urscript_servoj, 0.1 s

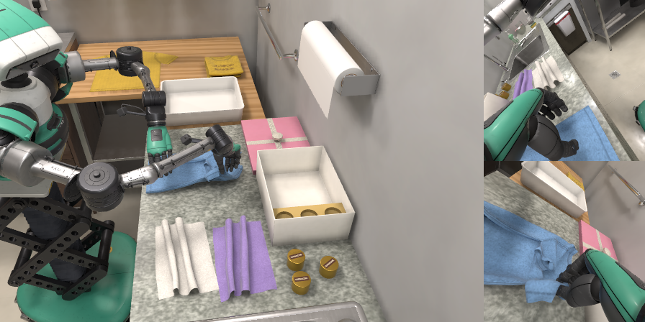R joints 88 32 -76 63 105 -68 -48, 624 -113 68, 0 -1 -100, 28 96 -1, 0, tips 16 38 125, 22 52 126, 4 48 125, -12 47 122, -28 49 110. L joints 91 27 -86 104 93 -57 -13, 411 -91 76, -1 0 -100, -4 100 0, 52, tips 15 -13 124, 21 -80 125, 4 -80 125, -13 -80 122, -28 -83 109. Torso joints 231. Base. Camera 552 -1064 890, 11 76 -64, 99 -14 0
servoj([1.5384, 0.5641, -1.3340, 1.1080, 1.8338, -1.1785, -0.8446]) # right
rq_move(255) # right
set_thumb([0.016, 0.038, 0.125]) # right
set_index([0.022, 0.052, 0.126]) # right
set_middle([0.004, 0.048, 0.125]) # right
set_ring([-0.012, 0.047, 0.122]) # right
set_little([-0.028, 0.049, 0.110]) # right
servoj([1.5961, 0.4694, -1.4954, 1.8210, 1.6223, -0.9882, -0.2228]) # left
rq_move(117) # left
set_thumb([0.015, -0.013, 0.124]) # left
set_index([0.021, -0.080, 0.125]) # left
set_middle([0.004, -0.080, 0.125]) # left
set_ring([-0.013, -0.080, 0.122]) # left
set_little([-0.028, -0.083, 0.109]) # left
set_torso([0.231])
set_base([0.000, 0.000, 0.0000])

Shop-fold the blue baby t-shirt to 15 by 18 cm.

servoj([1.5686, 0.5232, -1.3399, 1.0951, 1.8142, -1.1984, -0.7900]) # right
set_thumb([0.022, 0.083, 0.097]) # right
set_index([0.017, 0.024, 0.111]) # right
set_middle([0.006, 0.034, 0.117]) # right
rq_move(116) # left
set_thumb([0.015, -0.014, 0.124]) # left
set_middle([0.004, -0.081, 0.125]) # left
set_ring([-0.013, -0.081, 0.122]) # left
set_little([-0.028, -0.083, 0.110]) # left
set_base([0.000, 0.000, -0.0001])
